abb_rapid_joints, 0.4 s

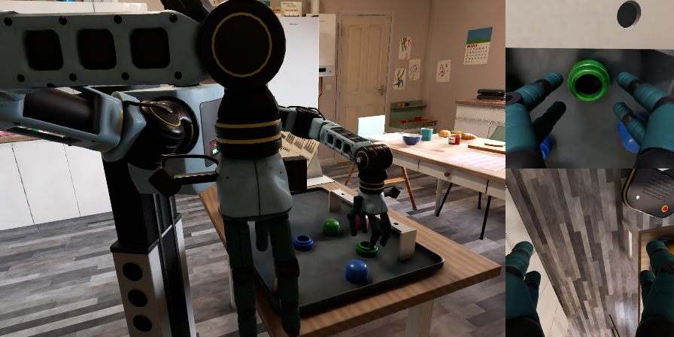R joints 47 124 -39 123 -65 88 80, 292 -450 293, 0 0 -100, -34 94 0, 112, tips 19 -66 131, 19 66 131, -19 66 131, -19 -66 131. L joints 74 22 -91 81 -104 81 0, 500 66 58, 0 0 -100, 50 -86 0, 54, tips 19 35 131, 19 -35 131, -19 -35 131, -19 35 131. Torso joints 733. Base. Camera 348 -717 492, -19 94 -29, 98 18 -5
T_ROB_R: MoveAbsJ [47.0,123.7,-38.9,123.5,-64.6,88.0,79.9], vmax, fine, tool0;
T_ROB_R: g_MoveTo 111.7;
T_ROB_R: Set_thumb [18.6,-65.9,131.1];
T_ROB_R: Set_index [18.6,65.9,131.1];
T_ROB_R: Set_middle [-18.6,65.8,131.2];
T_ROB_R: Set_ring [-18.6,-65.8,131.2];
T_ROB_L: MoveAbsJ [74.4,22.2,-90.6,81.3,-103.5,81.4,0.4], vmax, fine, tool0;
T_ROB_L: g_MoveTo 54.1;
T_ROB_L: Set_thumb [18.9,35.2,131.2];
T_ROB_L: Set_index [18.6,-35.1,130.8];
T_ROB_L: Set_middle [-18.6,-35.4,131.4];
T_ROB_L: Set_ring [-18.6,35.2,130.7];
Set_torso [733.4];
Set_base [0.0,0.0,0.0];

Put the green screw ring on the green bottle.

T_ROB_R: Set_thumb [18.6,-65.8,131.2];
T_ROB_R: Set_index [18.6,65.7,131.2];
T_ROB_R: Set_middle [-18.6,65.7,131.2];
T_ROB_R: Set_ring [-18.6,-65.7,131.2];
T_ROB_L: MoveAbsJ [72.4,21.7,-91.7,79.6,-105.0,79.1,-0.2], vmax, fine, tool0;
T_ROB_L: g_MoveTo 54.7;
T_ROB_L: Set_index [18.6,-35.3,130.8];
T_ROB_L: Set_middle [-18.6,-35.4,131.5];
T_ROB_L: Set_ring [-18.6,36.0,130.7];
Set_base [-0.3,0.1,0.0];
